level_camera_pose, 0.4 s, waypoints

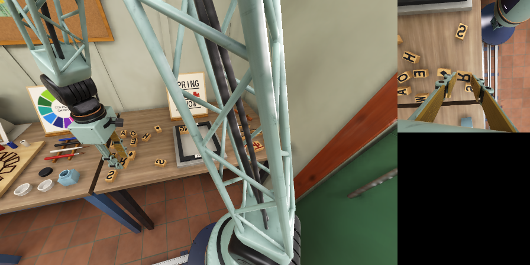R -351 495 356, -1 100 0, 2 0 -100, 49. Base. Head -29 43. Camera 584, 0 68 73, 100 0 0
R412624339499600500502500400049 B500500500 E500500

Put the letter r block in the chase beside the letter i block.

R420618345500600500471500404039 E501500
